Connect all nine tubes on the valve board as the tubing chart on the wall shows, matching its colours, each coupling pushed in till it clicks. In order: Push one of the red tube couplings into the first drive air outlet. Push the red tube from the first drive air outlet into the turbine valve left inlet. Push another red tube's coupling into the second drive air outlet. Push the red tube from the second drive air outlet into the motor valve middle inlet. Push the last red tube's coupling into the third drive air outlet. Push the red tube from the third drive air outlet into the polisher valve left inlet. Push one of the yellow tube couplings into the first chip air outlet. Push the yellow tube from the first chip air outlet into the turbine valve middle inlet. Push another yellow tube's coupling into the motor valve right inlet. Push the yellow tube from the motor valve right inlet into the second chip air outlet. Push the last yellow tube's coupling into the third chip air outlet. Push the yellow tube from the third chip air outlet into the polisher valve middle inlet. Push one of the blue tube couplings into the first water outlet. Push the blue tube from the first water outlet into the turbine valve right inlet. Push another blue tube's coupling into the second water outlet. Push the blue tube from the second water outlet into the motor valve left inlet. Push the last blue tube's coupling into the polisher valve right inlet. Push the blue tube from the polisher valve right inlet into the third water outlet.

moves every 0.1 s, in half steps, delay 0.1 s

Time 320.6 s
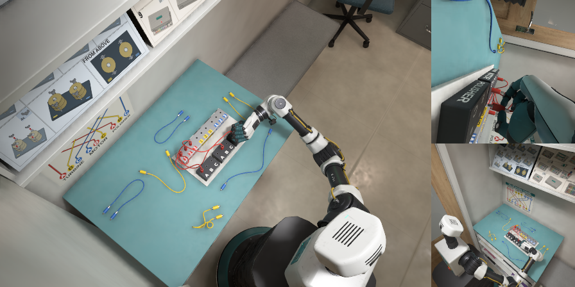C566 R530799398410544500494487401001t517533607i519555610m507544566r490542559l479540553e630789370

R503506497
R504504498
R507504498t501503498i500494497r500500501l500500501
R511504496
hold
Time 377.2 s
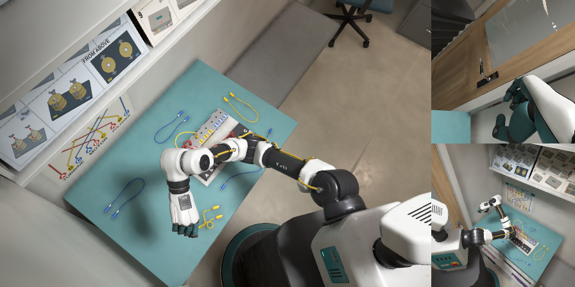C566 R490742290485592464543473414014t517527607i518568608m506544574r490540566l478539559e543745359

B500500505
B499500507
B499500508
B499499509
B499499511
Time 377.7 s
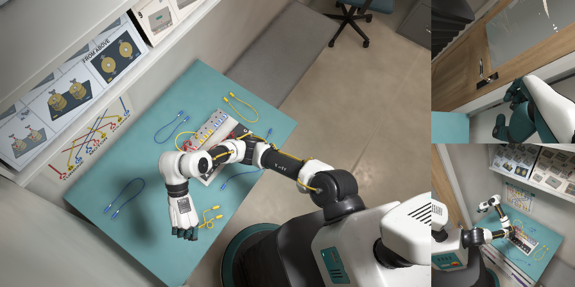C566 R490742288486592463545473415014t517527607i518568608m506544574r490540566l478539559e541745357

B499499512
B500499513
B499499514
B499499515
B499499516
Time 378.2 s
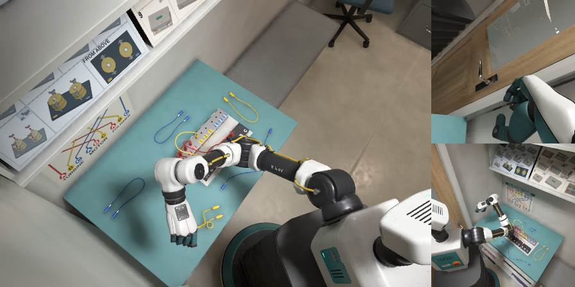C566 R489742283488592463549473417014t517527607i518568608m506544574r490540566l478539559e537745355

B499499517
B499499517
B499499517
B499499518
B499499518
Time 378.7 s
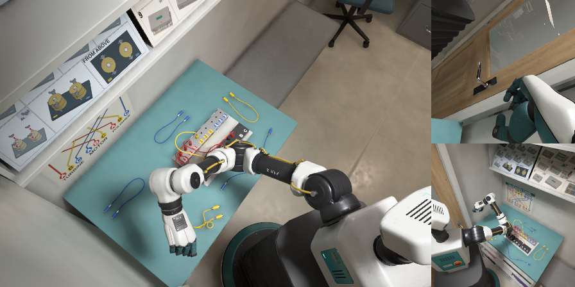C566 R489742276490592462554473420014t517527607i518568608m506544574r490540566l478539559e532745351

B499499517
B498499516
B498499516
B499499515
B499499514
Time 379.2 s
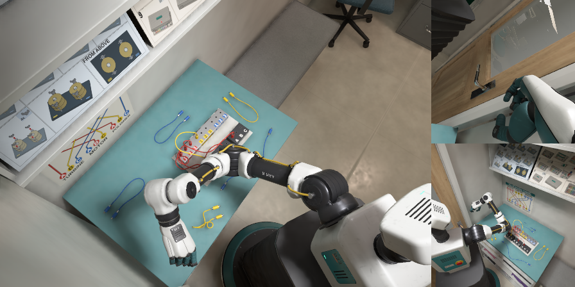C566 R489742269493592461559473424014t517527607i518568608m506544574r490540566l478539559e528745347

B499499513
B499499512
B500499511
B500499510
B499500508
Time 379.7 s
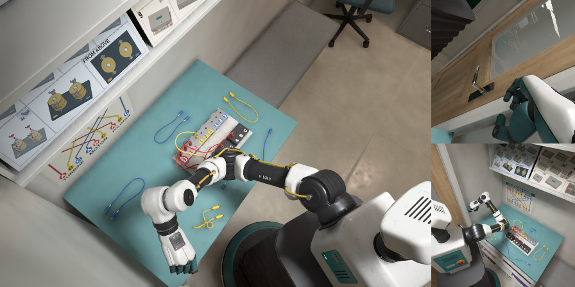C566 R489742264494592461563473427014t517527607i518568608m506544574r490540566l478539559e524745344

B499500507
B500500505
B500500503
hold
B500499501
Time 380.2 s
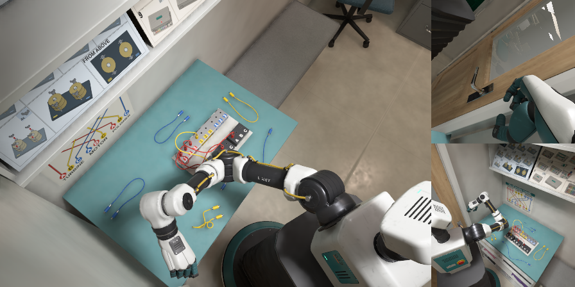C566 R490742262495592461564473428014t517527607i518568608m506544574r490540566l478539559e522745342

B500499502
B500500503
B500500505
B499500506
B499500507
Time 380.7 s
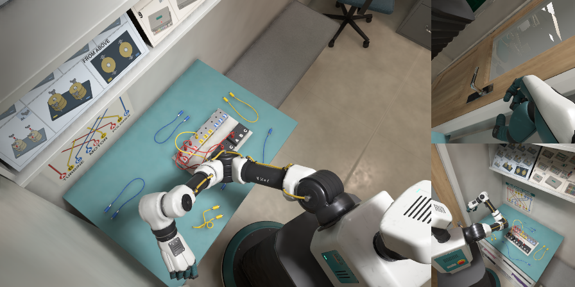C566 R490742261496592461565473429014t517527607i518568608m506544574r490540566l478539559e522745341

B500499508
B500499508
B499500508
B499500507
B500499506
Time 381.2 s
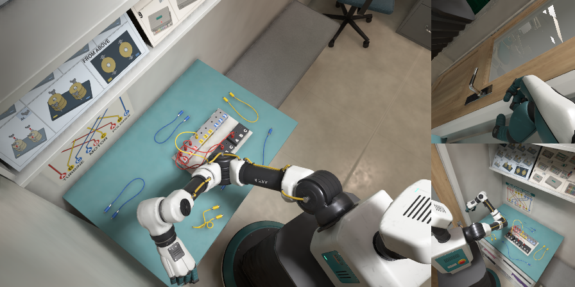C566 R490742258497592461567473431014t517527607i518568608m506544574r490540566l478539559e520745339

B500499505
B499500504
B500500503
hold
hold
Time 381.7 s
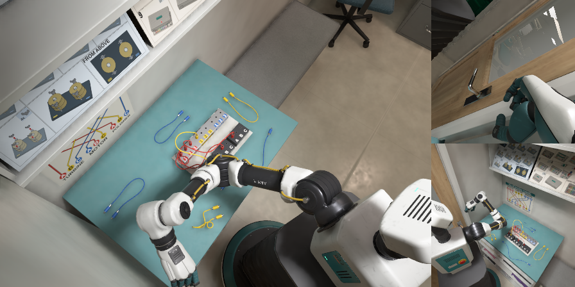C566 R490742256497592461568473432014t517527607i518568608m506544574r490540566l478539559e518745338

Rl501500501
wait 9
Rl499500500
hold
hold
hold
hold
Rl501500501
hold
hold
R505524518510502493500
R507554542519504485500
R512580563528506479500
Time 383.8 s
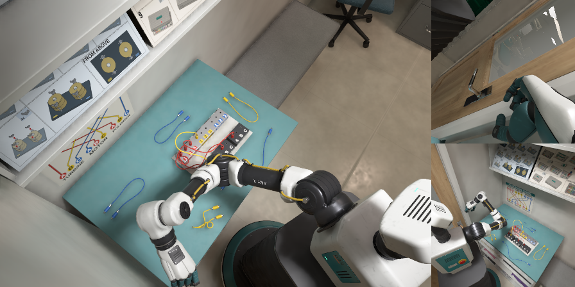C566 R491743257499593462567473431014t517527607i518568608m506544574r490540566l479539560e519745339

R515590575531506477500l500500499
R518594580532508475500
R518594580532508475500
R519594582532510475500
R519592582531510477500
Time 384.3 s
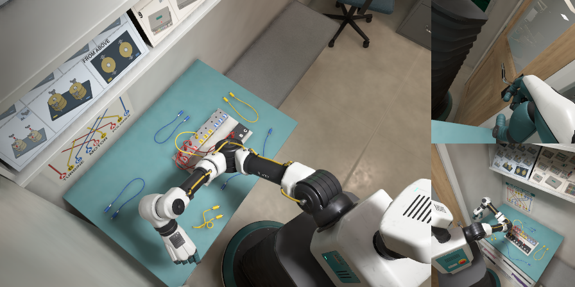C566 R494766277516598486558479421014t517527607i518568608m506544574r490540566l479539559e526744352

R522590584531510477500
R525590587529512478500
R528588587529514478500
R528586587528514479500
R528578581525512482500
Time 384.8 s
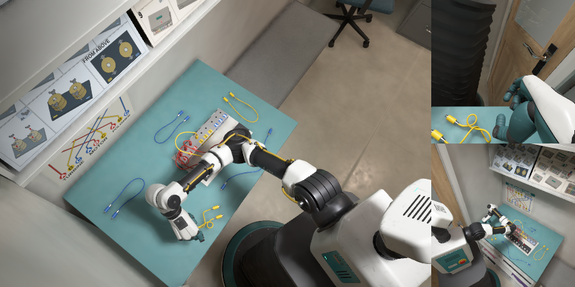C566 R501789299536593507546489412014t517527607i518568608m506544574r490540566l479539559e534743360

R526568571521512484500
R521554559517510488500
R518540545514508491500
R512520525
hold
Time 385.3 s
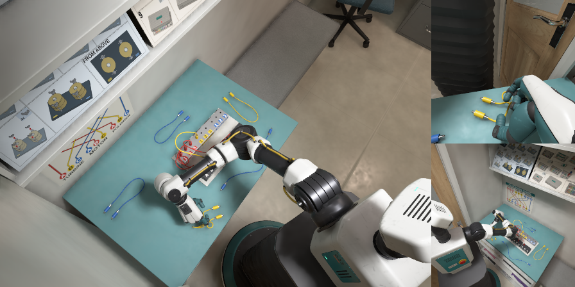C566 R507806317549585518536499407014t517527607i518568608m506544574r490540566l479539559e540745363

hold
hold
R500498497
hold
R514510502500504500500t500502499i500497499
R539530512501512499500t501509497i501491496m500500498r500500498l500500498
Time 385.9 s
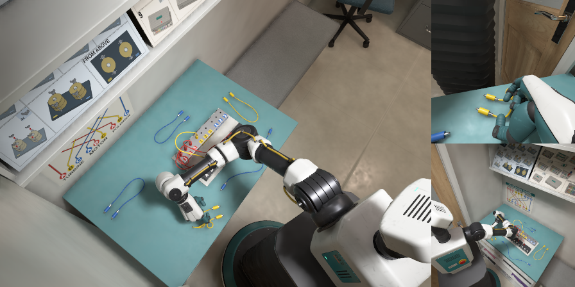C566 R507807318549585519536500407014t517527607i518568608m506544574r490540566l479539559e540745364

R550544520501514499500t500504499i500496499m500499500r499500500l500501500
R541546517t501510496i501491496m500500498r500500498l500500498
R523536511t500498501i500500501m500500501r500500501l500500501
R510522504t501504498i501494498m500500498r500500499l500500499
R500510503t500495503i499505503m500500502r500500502l500500502
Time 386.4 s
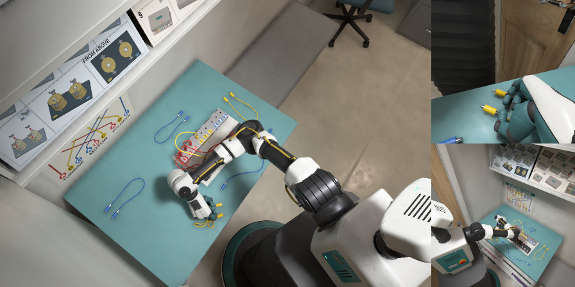C566 R516816322551585516529500404001t518535604i519559605m506543572r490540564l478539558e546744368

R497504503r500500502
R497504503
R500504503t499495502
R501504501
Rt498494503
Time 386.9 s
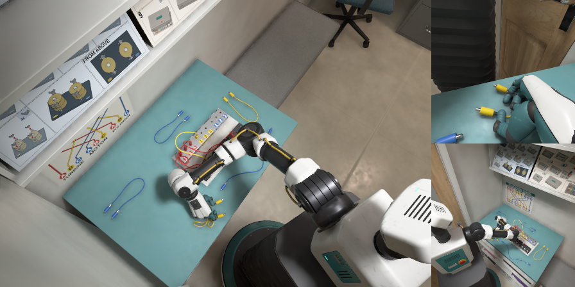C566 R516818322551585515529500404005t519533605i518563608m506543574r490540567l478539560e546745367

R500504500
Rt497494503
Rt497494503
Rt496494503
Rt496494504
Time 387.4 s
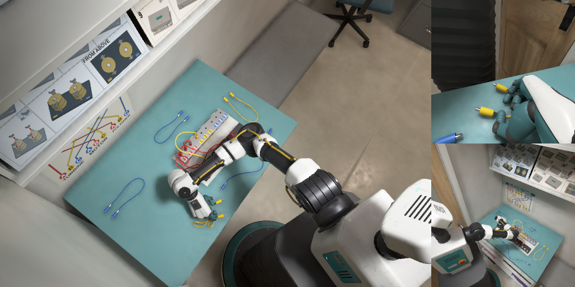C566 R515818322551585515529500404007t519532605i518563608m506543574r490540567l478539560e546746367

Rt496493504
R501502501
Rt495493504r501501500
Rt495493504
hold
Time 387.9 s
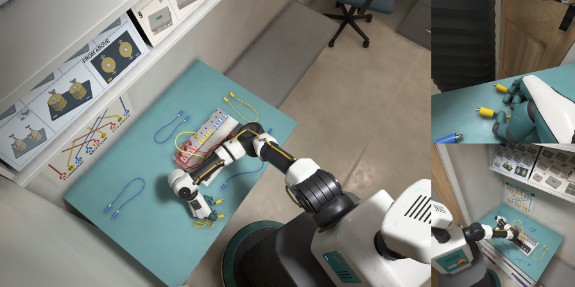C566 R515818322551585516529500404007t519531606i518563608m506543574r490540567l478539560e546745367

Rt495492503
Rr499500500
Rt497497502i500495500
Rt499500501r499499500
Rt499500501
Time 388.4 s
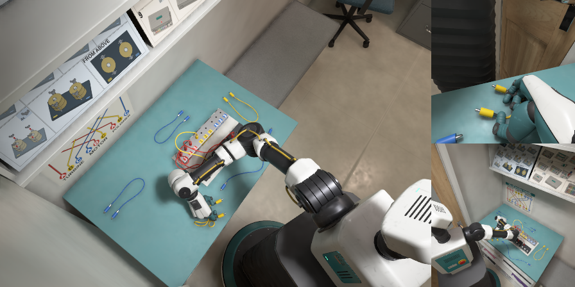C566 R516818322551585516529500404007t518531605i518563608m506543574r490541566l478539560e546745367

Rt499501501i501495500
Rt499502502i501495500
Rt499502502i501495500
Rt498503502i500495500
Rt498498501i500495499
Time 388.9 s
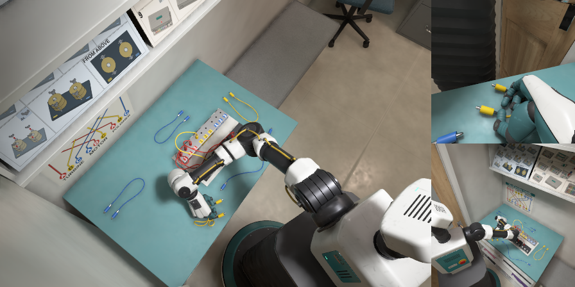C566 R515818323551585516529500404000t519535605i519555608m506543574r490540567l478539560e546745367

Ri500495499
Ri501495499
Rt498501500i500499499m500500499r500500499l501500499
Rt499505500i501498498m500500497r500500497l501500497
Rt499507499i501496497
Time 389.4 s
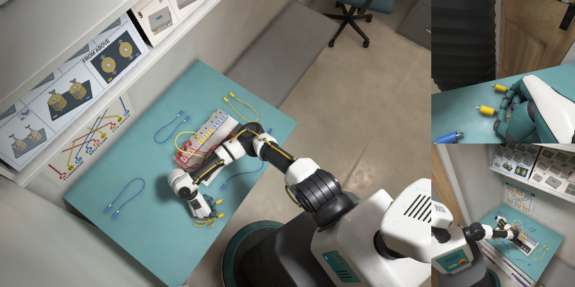C566 R515818323551585516529500404000t519534605i520548607m507543574r490540566l478539560e546745367

Rm500500497r500500497l501500497
R503500497t499506499m500500497r500500497l501500497
Ri500496498m500500497r500500497
Rt499505499i500497498l500500499
R503498497t498499500i498504499m500500502r500500501l500500501
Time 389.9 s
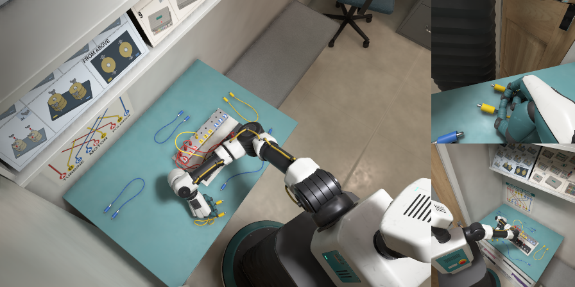C566 R515818323551585516529500404000t519537605i521548607m507543569r490540562l479539555e546745367

Rt498493502i497513501m500500505r500501503
R503496497t498491501i496518501m500500506r500501503l500499503
Rt498489502r500500503
R501496499t498489503m500501503r500500503l500500502
R501492499t498492502
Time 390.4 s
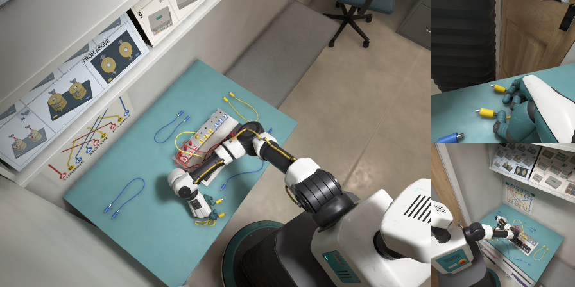C566 R516818322551585516529500404008t518531605i518565608m507543574r490541565l479539558e546745367

R501486499t499493502m499501501r500500501l500501501
R501476499t499496501
R500464497t500501500m500500499
R501464499t501504499r500500499
R501476499
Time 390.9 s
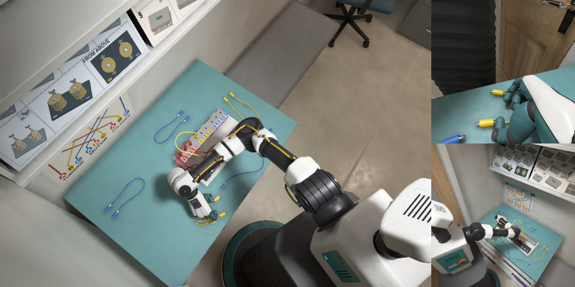C566 R516814323551585516529500404018t517523607i517567608m506544575r490540567l478539559e545740370

hold
Rt500501500
hold
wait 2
R500498497
R498498496
